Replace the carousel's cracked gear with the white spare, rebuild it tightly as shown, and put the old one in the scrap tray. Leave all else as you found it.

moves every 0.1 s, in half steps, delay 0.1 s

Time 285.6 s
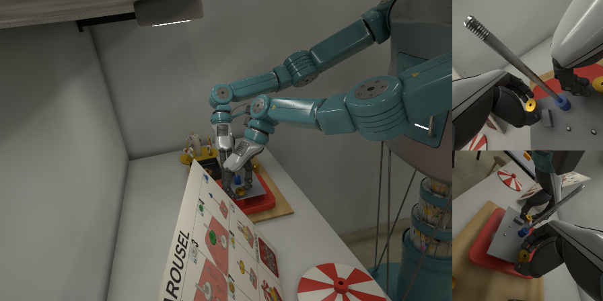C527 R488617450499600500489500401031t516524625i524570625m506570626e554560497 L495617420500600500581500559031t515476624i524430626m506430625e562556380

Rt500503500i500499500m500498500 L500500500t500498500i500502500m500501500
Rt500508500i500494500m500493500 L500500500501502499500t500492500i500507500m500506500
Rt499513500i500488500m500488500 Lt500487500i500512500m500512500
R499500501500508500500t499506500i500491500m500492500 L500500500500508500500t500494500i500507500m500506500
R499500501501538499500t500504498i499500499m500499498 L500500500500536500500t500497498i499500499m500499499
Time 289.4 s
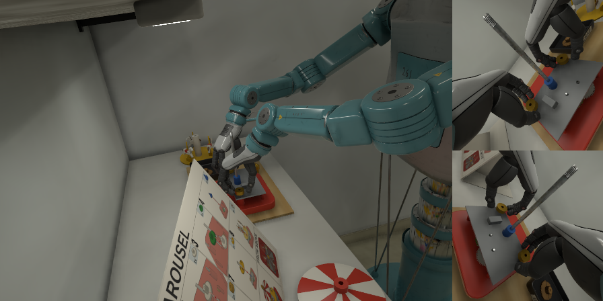C527 R489618451501600502424502435031t515524624i524569625m506570625e563570509 L495617420500600500599500486030t516475624i524431626m507431625e560552358

R499500499497412500500 L501500501500410500500
R499498499497416500500 L501500499500416500500m500499500
R500496497497442500500 L501502499499442499500
R501498499500474500500
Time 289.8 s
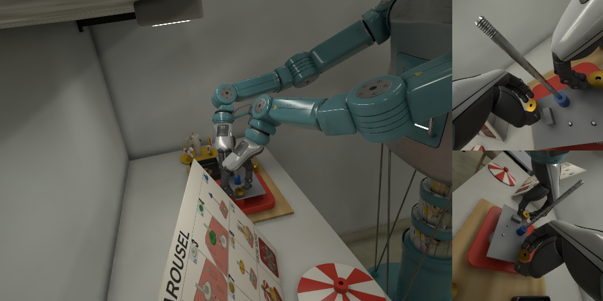C527 R488617451500600500484500401031t515523625i524569625m506570625e556562501 L494617420500600501584500554030t516476624i524430626m507430625e561555375

hold
R500500500
hold
hold
hold
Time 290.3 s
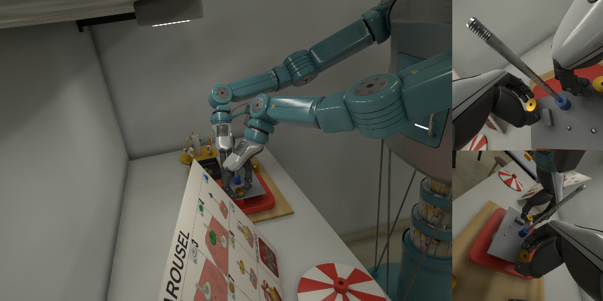C527 R488617451500600501489501401031t515523625i524569625m506570625e554560497 L495617420500600500581500558031t515476624i524430626m507430625e561554379

L500502500
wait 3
Rt500506500i500496500m500495500 Lt500496500i500505500m500504500
R499500501500502500500t500511500i500491500m500490500 L497498500t500490500i500511500m500510500
Rt500512500i500489500m500488500 Lt500488500i500512500m500512500
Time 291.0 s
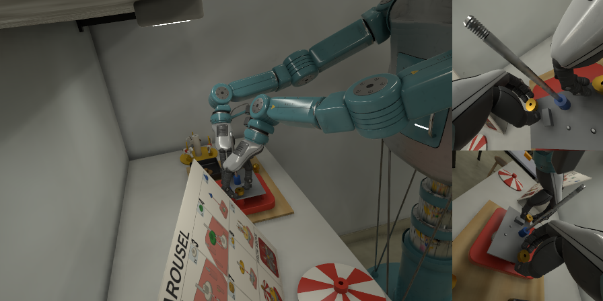C527 R488617451500600501489501401030t515524625i524569625m506569625e554560497 L495618420500600500582500558029t516475624i524431626m507431625e562555380

R499500501500508500500t500503499i500499500m500499499 L499500501500508500500t500496500i500507500m500505500
R499500501500536500500t500507497i499500499m500499498 L500500500500536500500t500497499i499503499m500500499e495496453
R501502501500568500500t501512496i499499498m500497497 L501502501500568500500t501492497i498505498m499502498
R503500500500586500500t501507498i499498499m500497499e546552556 L501502501500586500500t501487496i498507497m499504498
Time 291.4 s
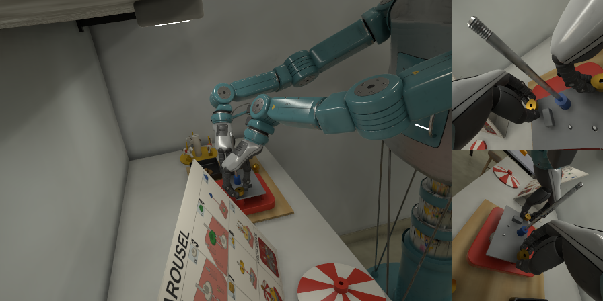C527 R488617451500600501478501402020t515529625i524564626m507565625e556562500 L494617420500600500587500549019t515472625i525438627m507437626e561554376

R501500499499594501500t501506498i499497499m499496498 L500500500500594500500t501487496e498488414
R499500499499596501500t501507498i499496499m499495498 L500500500501596499500m500505498
R499498499499590501500t501509498 L500500500501590499500e501480445
R500498500500584500500 L500500500501582499500
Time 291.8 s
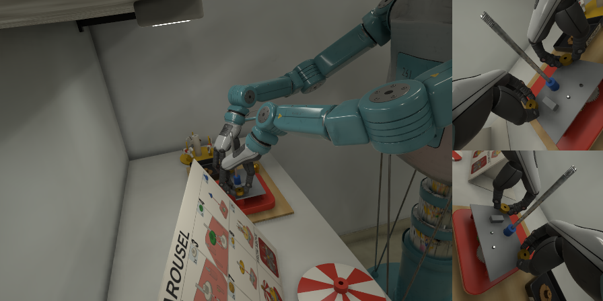C527 R488618451500600501429501430019t515531624i524564625m506565625e564571509 L494617420500600499600500493018t515470624i524437626m506437625e560552359

R499498501500578500500t502510497i499495499m500494498 L500500500501576499500e500482483
R497498500499574501500 L500500500500572500500
R499498501499570501500t501510497 L500500500500568500500
R499498501501566501500t501507498i500497499m500497499 L500500500500566500500
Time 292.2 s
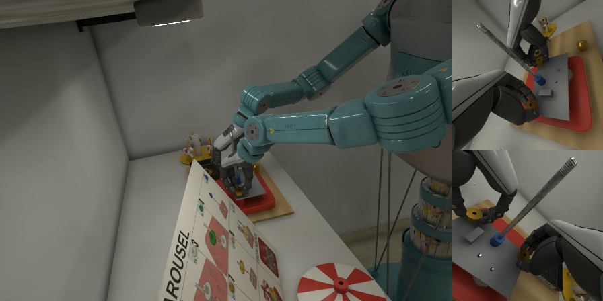C527 R488618451501600500401501489018t515530624i523564625m506564625e566576503 L494617420501600499575499434018t516470624i524437626m506438625e560549354

R499498501503544500500 L500500500501546501500
R499498501501518501500 L500500500501520501500
R500498500500504500500t501509498 Lt499490497m500503499
Lt499492498i499506498m500502499
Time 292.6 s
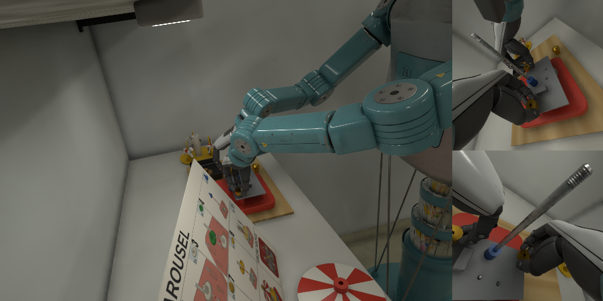C527 R488617451500600500402500521019t515530624i524563625m506564625e566577496 L494618420500600500550500413018t516470624i524437626m506438625e560552358

Rt500508498
Rt500507498i499498499 Lt499493498i499505498
Rt500503500i500499500m500499500 Lt500497500i500502500m500501500
R499500501500496500500t501500500i500501500m500501500 L500500500500498500500t500501500i500499500m500499500
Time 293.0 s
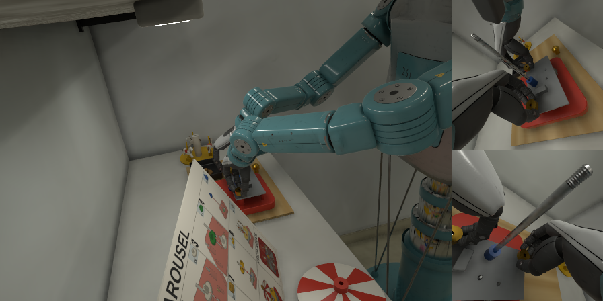C527 R488618451500600500402500521019t515530624i524564625m506564625e566577496 L494618420500600500550500413019t516471624i524437626m506438625e560552358

R499500501500476500500t500499500 L500500500500478500500i500499500
R500500500500452500500t500499500i500502500m500502500 L500500500499452499500t500501500i500498500m500498500
R500500500500438500500t500498499i500503500m500503500 L501500501500438500500t500502500i500498500m500498500e503496477
R501502501500430500500t500497499i500504500m500504500 L501500501500430500500t500504500i500495500m500495500
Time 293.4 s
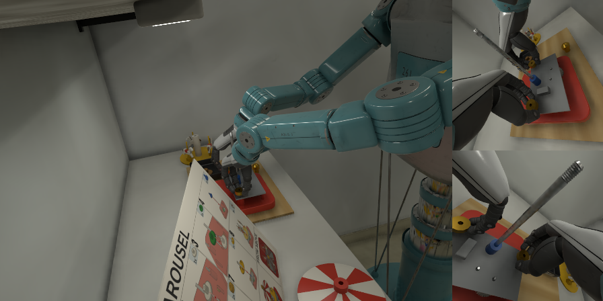C527 R488617451500600500400500498023t515527625i524565625m506565625e566577499 L494617420500600499568499427022t515473625i524435626m506436625e560550356

R501502501499424499500 L501502501501424499500t500505500i500494500m500495500
R500500500499420499500t500498500 L497498500501420501500t500502499i500496499
R500500500499414499500i500501500m500501500 L499498501501414501500
R501500499499408499500 L499498501499408501500t500499500
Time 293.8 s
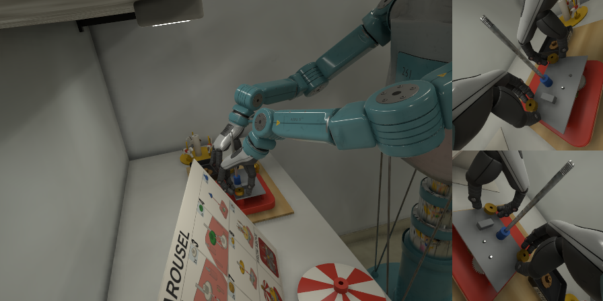C527 R488617451500600501412501452029t515525624i524568625m506569625e565573508 L494618420501600500594499466031t515477624i524430626m506431625e561552356

R500500500499406499500 L500500500499406501500
R500500500499410499500i500501500m500501500 L500500500500410500500
R499500499497414500500 L500502500500414500500e504500593
R500498497499434501500 L500502500499432499500
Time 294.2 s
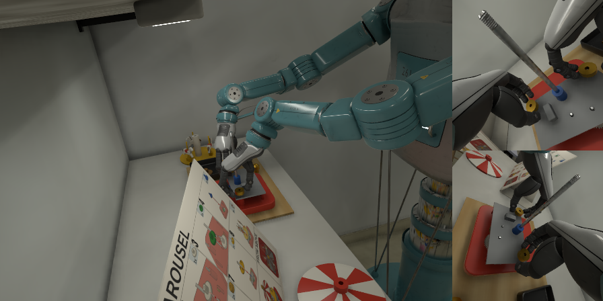C527 R488618451501600501467501406031t515524624i524569625m506570625e559565505 L494617420500600501592500538031t515476624i524430625m506431625e561555369

R501498499499466501500 L503500500497466500500
L503500500
hold
L500500500500500500500
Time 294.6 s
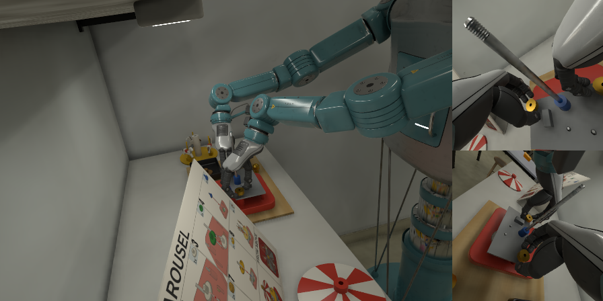C527 R488617451500600500489500401031t515524624i524570625m506570625e554560497 L494617420500600500581500558031t515476624i524430625m506431625e562554380

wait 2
Rt500505500i500496500m500495500 Lt500494500i500504500m500505500
Rt500510500i500490500m500489500 Lt500489500i500510500m500511500
R500500500500502500500t500511500i500489500m500489500 L500500500500502500500t500488500i500511500m500511500
R500500500501508499500t500502500i500497500m500499500 L500500500500508500500t500501500i499509500m500505500
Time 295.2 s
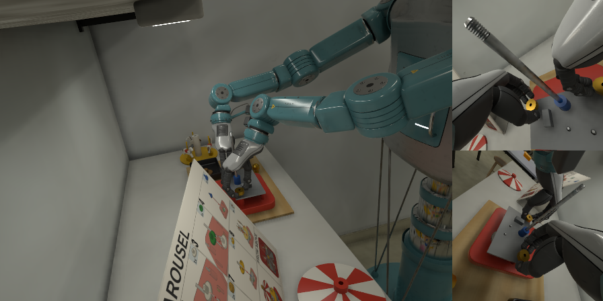C527 R488617451500600500489500401023t515528624i524566625m506565625e554560497 L494617420500600500581500558022t515471625i524434625m506435625e562554380

R499502501501536499500t500503498i499502499m500500498 L500502500500536500500t500496498i499499499m500501498
R501504501500568500500t501508497i499501499m500498498 L500502500501568499500t501490496i499500498m500502497
R503500500499586501500t501507498e549558556 L501502501501586499500t501487496i499501498m500502498e495494408
R501498499499594501500i499497499 L500500500500594500500i499504499m500504499
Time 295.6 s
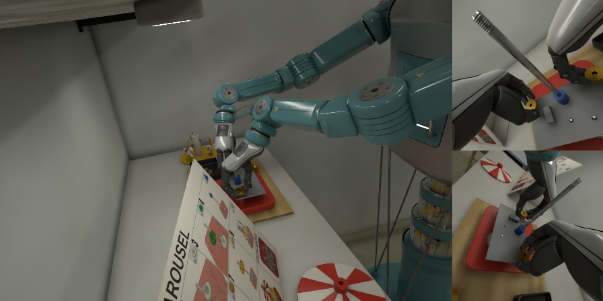C527 R488618451500600501464501407020t515530624i524565625m506565625e558565504 L494618420500600500593500536019t516471624i524436625m506437625e561555371

R499500499500596500500t501506498m500495498 L499500501500596500500t500489497
R499500499500592500500t502507498 L499500501501592499500m500505498e499480446
R499500499499586501500t502509498i499495499m500493498 L499500501501586499500
R499498501499580501500 L500500500501580499500
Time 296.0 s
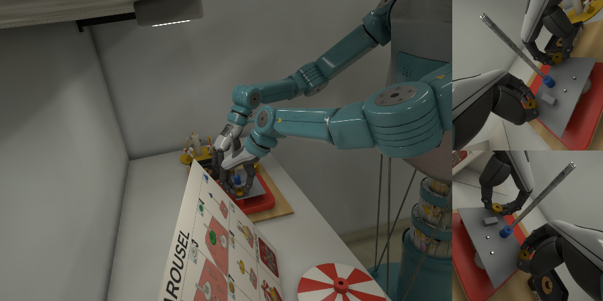C527 R488618451501600501418501443019t515531623i524564625m506565625e565573507 L495618420500600499597500477018t516469624i524436625m506437625e561552356

R499498501500574500500t501509498m500494498 L500500500500572500500
R500500500500570500500 L499500501500568500500
R500500500500566500500 L499500501500564500500
R499500501500542500500 L500500503501544501500
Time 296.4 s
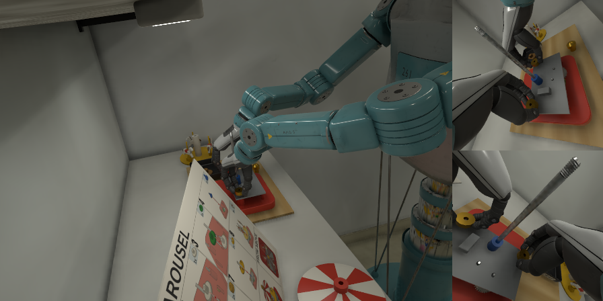C527 R488618451501600500400501496018t516530624i524564625m507564625e567578499 L494618420500600499570499429018t516469624i524436625m506437625e560551355

R499498501503516500500
L500498503500504500500
R500500500500500500500 Lt498489497m500504499
hold
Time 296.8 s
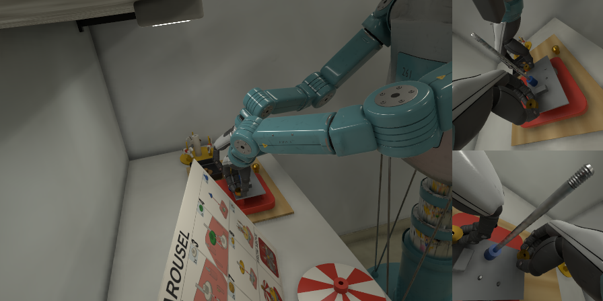C527 R488618451500600500402500521018t515530624i524563625m507564625e567579494 L494618420500600500550500413018t516470624i524436625m506438624e561553358

Rt501508498i500497499m499496498 Lt499491498i500503499m500503499
Rt500503500i500499500m500498500 Lt500497499i500501499m500501499
R499500501500496500500t500499500i500501500m500501500 L501500501500496500500t501500500i500499500m500499500
R499500501500474500500t500499500 L500500500499474499500t501501500i500498500e498484484
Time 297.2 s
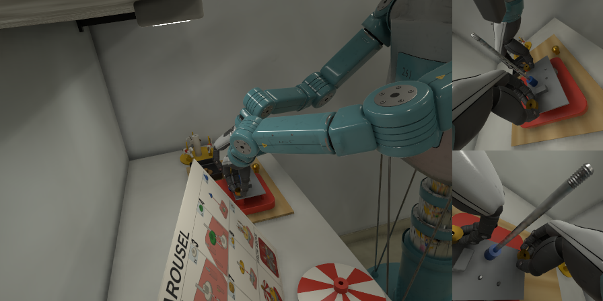C527 R488618451500600500402500521018t515530624i524563625m506564625e567579495 L494618420500600500550500413018t516470624i524436625m506438625e561553358

R500500500500448500500t500498500i500502500m500502500 L500500500499448499500t501501500i500497501m500498500e498486476
R501500501500434500500t500498500i500503500m500503500 L501502501500434500500t500502500m500497500e504500479
R501500501500428500500t500497500i500504500m500504500 L501502501500428500500t500503500i500497500m500496500
R500500500500422500500i500502500 L501500501500424500500
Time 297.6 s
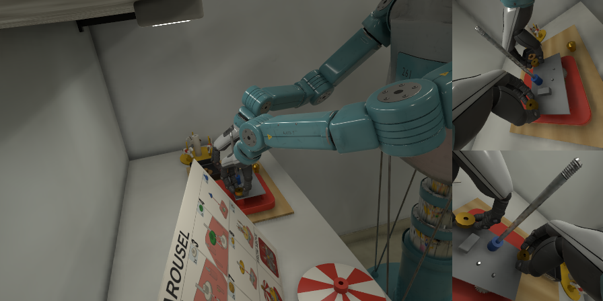C527 R488618451500600501400500490024t515527624i524566625m506566625e567578501 L494618420501600500574499433024t516473624i524433625m506435625e561551354

R500502500499418499500t500498500i500502500m500502500 L500498500501418501500t500502500m500497500
R500500500499412499500 L499498501501412501500t500502500i500499500
R500500500499406499500t500499500m500501500 L499500501500404500500
R499500501499404499500i500501500 L497500500499404501500t499501500m500499500
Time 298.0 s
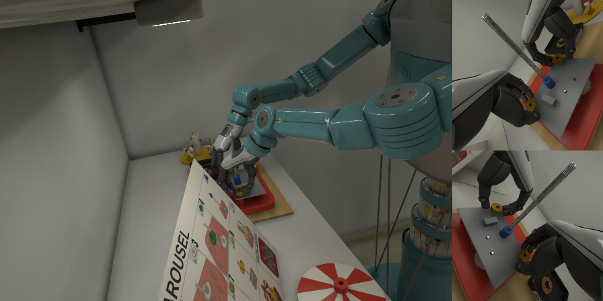C527 R488618451501600501418501443029t515525624i524568625m506569625e564572508 L495618420500600500597500477029t516475624i524431625m506432625e561554358

R500500500497408500500 L500500500499410501500i500499500
R499498499497416500500 L501500499499416499500e503496595
R500498497499442501500 L503502500499442499500
L501500499499474499500
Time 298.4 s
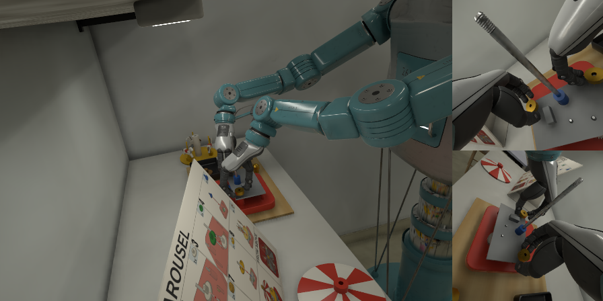C527 R488618451500600500478500402030t515524624i524569625m506570625e556563500 L494617420500600501587500549031t515476624i524430625m506430625e561555376

R501500501 L501500499
R501500501501500499500 L500500500500500500500
hold
hold
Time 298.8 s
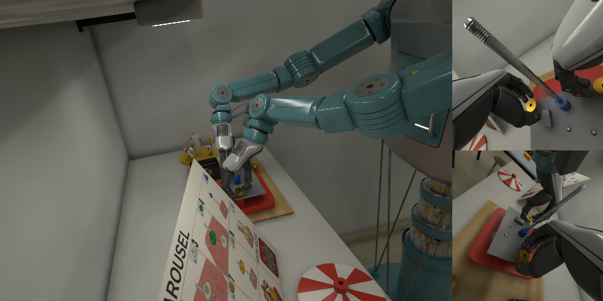C527 R488617451500600500489500401030t515524624i524569625m506570625e554560496 L494617420500600500581500559031t515476624i524430625m506430625e562555380

Rt500501500m500498500 Lt500498500m500501500
Rt500507500i500494500m500493500 Lt500492500i500506500m500506500
R500500500500502500500t500512500i500489500m500488500 L500500500500502500500t500488500i500511500m500511500
R499500501500508500500i500489500 L500500500500508500500t500489500i500511500m500511500
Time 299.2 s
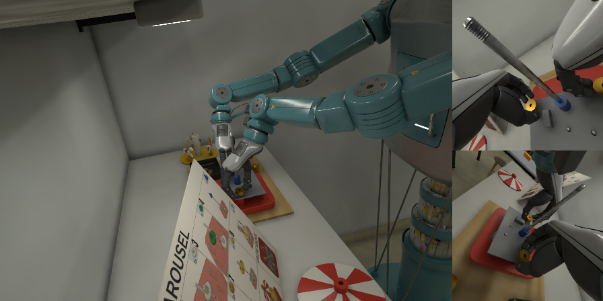C527 R488617451500600500489500401027t515526624i524568625m506567625e554560496 L494617420500600500581500558027t515474625i524431625m506432625e562555380

R499502501501536501500t500500499i500501500m500499499 L500500500500536500500t500499499i500498500m500499500
R499504501503568500500t500505497i499502499m500498497 L500502500500568500500t501494497i499498499m500499498
R500502503500586500500t501510497i499500499m499496497 L500502500500586500500t501489495i499501498m500501497e496496410
R500500500499594501500t501511497i499497499m499494498 L500502500500594500500m500503498
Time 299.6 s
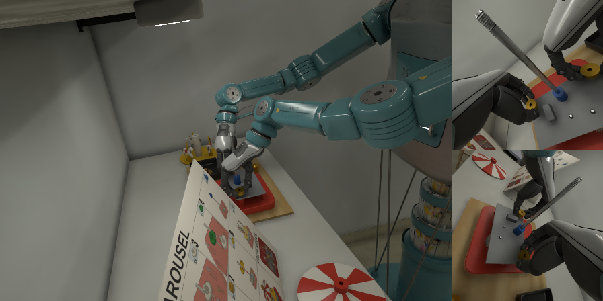C527 R488618451501600502457502410020t515530624i524564625m507565625e558565503 L494618420500600500596500528020t516470624i524435625m506436625e561556371

R500500500499596501500i499496499m499493498 L499500499500596500500t500489497i499505499m500504499
R500500500499592501500i499495499m500492498 L500498500501592499500t500490498e498478445
R499500501499586501500 L499500501501586499500
R499500501499580501500 L499500501501580499500t499491498m500505499
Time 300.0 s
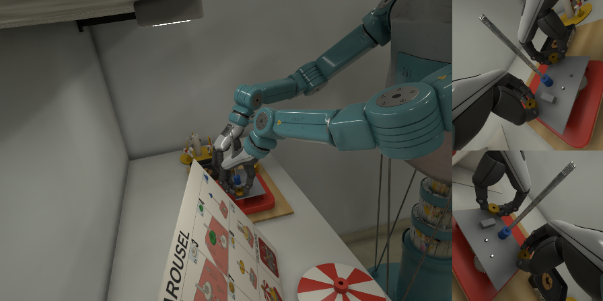C527 R488618451500600501410501456018t516531624i523564625m506564626e565572509 L495618420501600499592499462018t516469624i524435625m506436625e561553356

R499500501500574500500 L499500501501574499500
R499500501500570500500t499508498i500497499m499494497 L497500500501568501500
R499500501500566500500t499507498i500498499 L499500501501564501500
R499500501501542501500m500495498 L499500501501544501500
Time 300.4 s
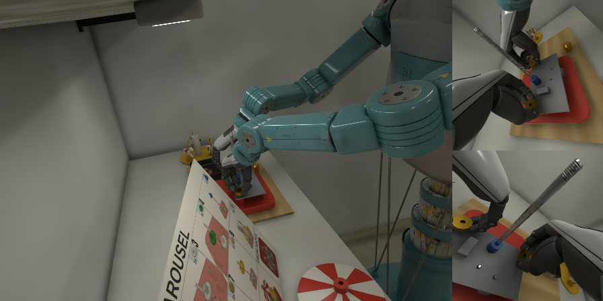C527 R488618451500600500400500508018t516530624i524563625m506564625e566577500 L494618420500600500561500421018t516469624i523436625m506437625e561552355

R499500501501516501500
hold
hold
Rt500504499i500499500m500497499 Lt499494498i500502499m500502499
R500500503501494499500t500501500i500499500m500499500 L500500503499494499500t500499500i500501500m500501500
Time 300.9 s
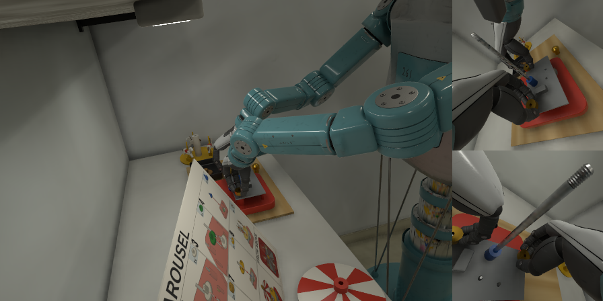C527 R488618451500600500402500521019t515530624i524563625m507564625e566578496 L494618420500600501550501413018t516470624i523436625m506437625e561553358

R500500503501470499500t500499500i500501500m500501500 L500500500497472500500t500501500i500499500m500499500
R499500501500446500500t500498500i500502500m500502500 L500500500499446499500t500501500i500498500m500498500
R500500500499432499500t499498500i500503500m500503500 L501502501500434500500t500502500i500497500m500497500e507506479
R500500500499424499500t499498500i500503500m500503500 L503502503500426500500t500502500i500497500m500497500e511528494
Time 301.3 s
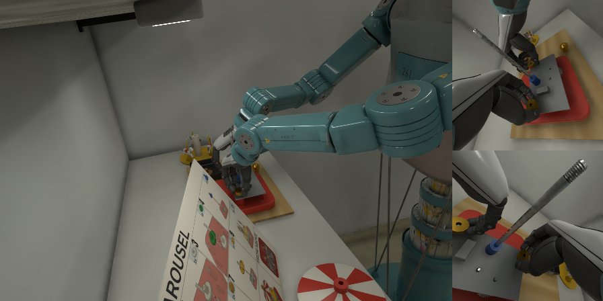C527 R488618451500600501400500502022t516527624i524564625m507565626e566577500 L494618420501600499566499425021t516472625i524435625m506436625e561551355

R501500499499414499500t499497500m500504500 L501500501500416500500t501503500i500497500m500496500
R501500499497408500500i500502500 L497498500501408501500t500503500i500499500
R500498500497406500500i500502500 L497498500500406503500i500499500
R499498501497404500500 L500500500499404501500m500499500
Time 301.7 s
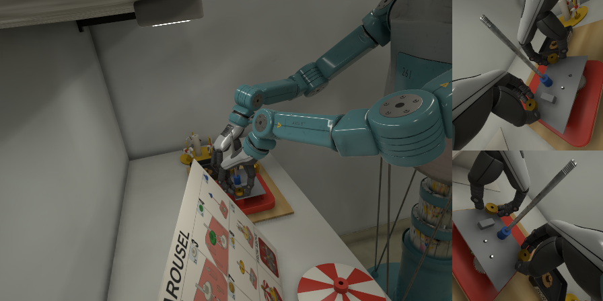C527 R488618451501600501416502445028t515525624i524567625m507569626e565572509 L494618420501600500597499474028t516475625i524432625m506432625e562556357

R497498500497408500500 L500500500500406500500e498504582
R497498497497412500500 L503502500499412499500e495486591
R500498497499422501500 L500500500499422499500i500499501
R501498499499452501500i500501501 L500500500497452500500
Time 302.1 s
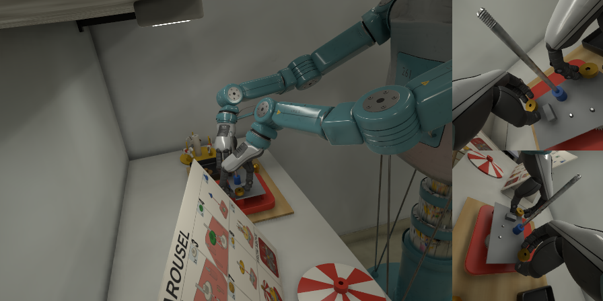C527 R488618451500600501461501408030t515524624i524569625m507570626e557564503 L494618420500600501594500533030t516476625i524431625m506431625e562557372

L503500500i500499500m500499500
R500500500
L501500499500500500500
hold
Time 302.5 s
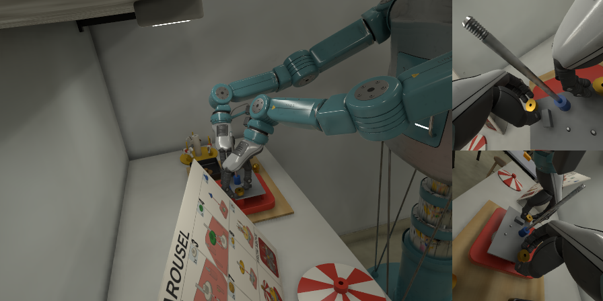C527 R488618451500600500489500401031t515524624i524570626m507570626e554560497 L494618420500600500581500558031t516476625i524430625m506430625e563556380

Rt500503500i500495500m499496500 Lt499496500i500503500m500503500
Rt500509500i500489500m499490500 Lt499490500i500509500m500508500
Rt500512500m500488500 Lt500488500i500511500m500511500
Ri500492499m500494499 L500500500500502500500t500499499i500504500m500503500
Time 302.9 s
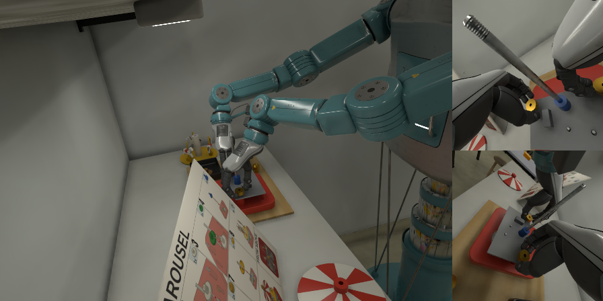C527 R488618451500600500489500401027t515526624i524567626m506568626e554560497 L494618420500600500581500558028t515474625i524431625m506431625e563556380

R499500501500510500500t500502499i499497499m500498498 L500500500500510500500t501496498i499500499m500498499
R499502501501540499500t500507497i499495498m499496497 L500502500500540500500t501491496i499501498m500500498e492498451
R501502501501570499500t501511496i498494498m499494497 L500500500500570500500t501488496i499503498m500502498
R501502501500588500500t501512496e547554555 L499500499500588500500t500490497
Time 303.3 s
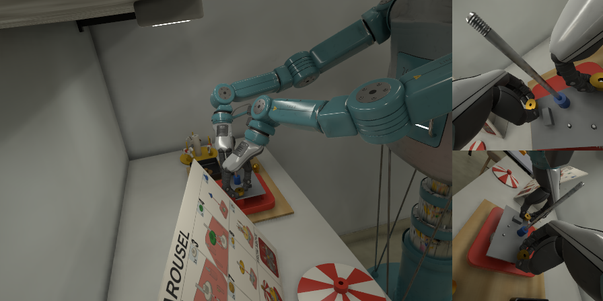C527 R488618451500600500483500402019t515529625i525562626m507564626e556562500 L494618420500600500585500553020t515470624i524435625m506436625e562556376

R499500501499596501500i499493498m500493497 L499500499500594500500i499505499m500504499
R499500501499598501500t502510497 L499498499501596499500
R499500501500590503500 L499500501501592499500e498476448
R499500501501584501500 L500500500501586499500i500505499
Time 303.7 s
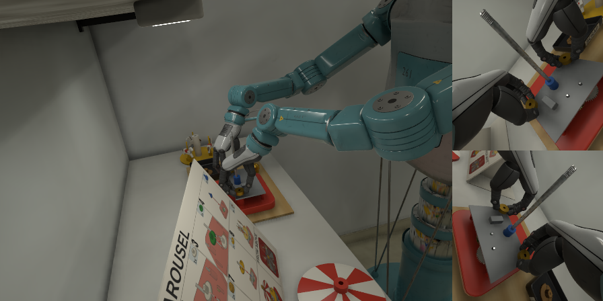C527 R488618451501600501422501438017t515530624i525562626m506564626e564572508 L495618420500600500599500484018t516469624i523435625m506436624e562555358

R499500501500580500500 L500500500500580500500
R499500501500576500500 L499500501500574500500
R501500501501572501500 L497498500500570500500
R501500501501562501500 L499498501503562500500
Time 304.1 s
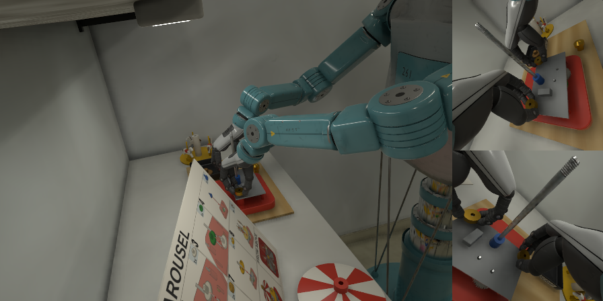C527 R488618451501600500400501492017t516530624i525561626m506563625e567577502 L494618420500600499573499431018t516469624i524436625m506436624e561552355

R501500501500538500500 L500498503503538500500
R501498501500514500500 L500498503
L500498503499504501500
R500500500
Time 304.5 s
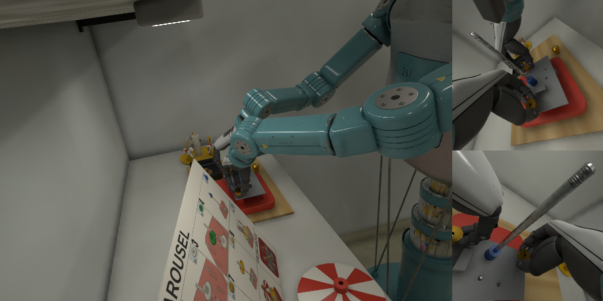C527 R488618451501600500402501522017t516530624i525561626m506563625e567578495 L494618420500600500550500413018t516469624i524436625m506436624e561553358

hold
hold
Lt498491498
Ri498494498m500495498 Li499503499
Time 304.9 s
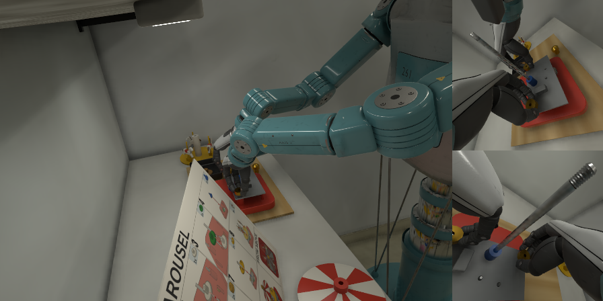C527 R488618451500600500402500522017t516530624i525561626m506563625e567578495 L494618420500600500549500413018t516469624i524436625m506436624e561553358

Rt500505499i499497499m500497499 Lt499496499i500502499m500502499
R500500500500498500500t500499500i501500500m499500500 L500500500500498500500t501500500i500499500m500499500
R500500500500480500500i500501500m500501500 L500500500500480500500t501501500
R500500500500454500500t500499500i500502500m500502500 L500500500499454499500t501501499i500498500m500498500
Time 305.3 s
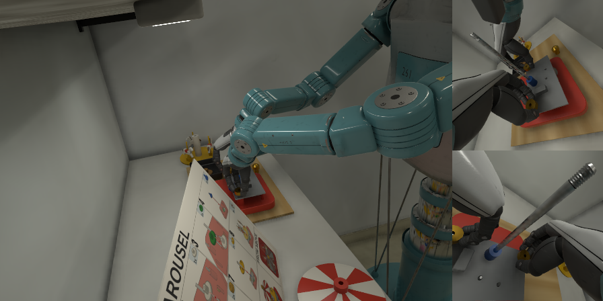C527 R488618451500600500402500519020t515528624i525562626m506564625e566578495 L494618420500600500551500414020t515471624i524436625m506435624e561553358

R501500501500438500500t500498500i500503500m500503500 L500500500500438500500t501502500i500497500m500498500
R501500501500430500500t500497500i500503500m500504500 L500500500500430500500t501503500i500497500m500497500
R500500500500424500500t499495500i499508500m500505500 L501500501501424499500m500498500
R499500501499420499500t499497500i499506499 L500500500501420501500t500502500i500498500
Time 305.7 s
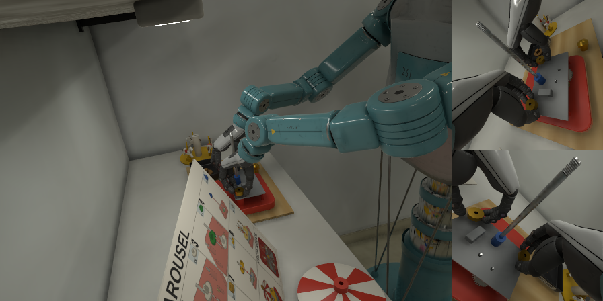C527 R488618451500600501403500474026t516526624i525565626m506567625e567577503 L494618420501600499584499445026t516473624i524432625m506433625e561551354

R499500501499416499500t500499500 L499500501501416501500t499502500m500499500
R500498500497410500500i500501500 L499500501500410500500t499502500
R500498500499408499500 L500500500500406500500m500498501e497510572
R497498500499410499500i500499500 L500500500499408501500
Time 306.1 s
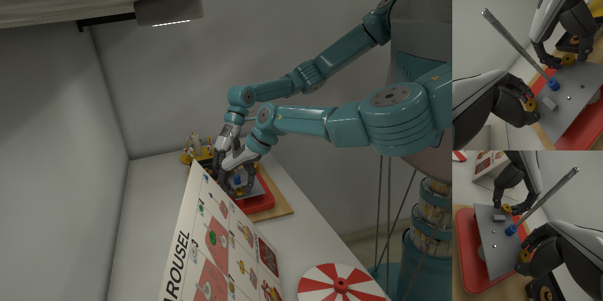C527 R488618451500600501437501422032t515524624i524571625m506570625e563571508 L494618420501600500600499505029t515475624i524431625m506431625e561554361

R497498500499412499500 L499500499499412501500
R499498499499430501500 L501502499499430499500
R501498499499464501500 L503502500499462499500
R503500500500488500500
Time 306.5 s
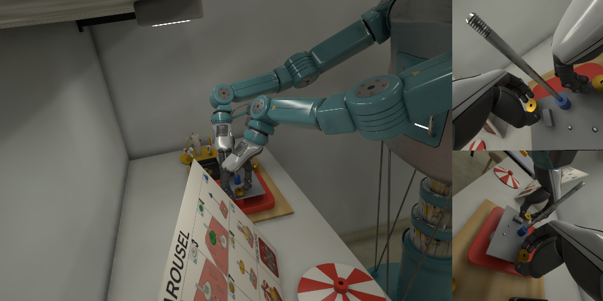C527 R488618451500600500484500401031t515524624i524570625m506570625e555561498 L494618420500600500584500554030t515476624i524431625m506430625e562555378

hold
L500500500
hold
Rt500505500i500495500m500495500 Lt500496501i500504501m501505500
R500500500500502500500t500511500i500490500m500489500 L499500501t500491501i500509501m501511500
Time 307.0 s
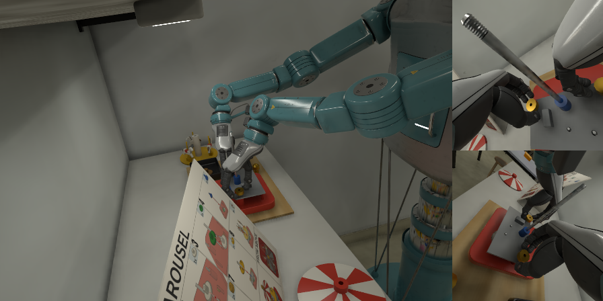C527 R488618451500600500490500401031t515524624i524570625m506570625e554560496 L494618420500600500581500558030t515475624i524431625m506430625e562555380

Rt500512500i500488500m500488500 L499500501500502500500t500489500i500512500m500512500
R500500500500502500500t500501499i499500499m500500499 Lt500496499i499503499m500502499
R499502501500518500500t500505498i499501499m500501498 L500500500500518500500t501492497i499502498m499502498
R499502501501550499500t501510496i499500498m500499497 L500500500500550500500t501488496i498504498m500504497e492498436
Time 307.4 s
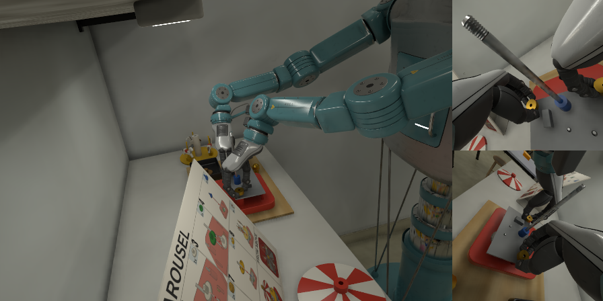C527 R488618451500600500487500401020t515528625i524563625m506564626e554560497 L494618420500600500582500557019t515471625i524437626m507437626e562555380

R500500500500576500500i499498499m500497498 L500500500500576500500i499505498
R501500499499588501500i499495499m500495499 L500498500501588499500t501488497i499506499m500506498
R501498499499592501500t501509498m500494499 L500498500501594499500i499506498e499488418
R499498499500592500500 L500500500500592500500
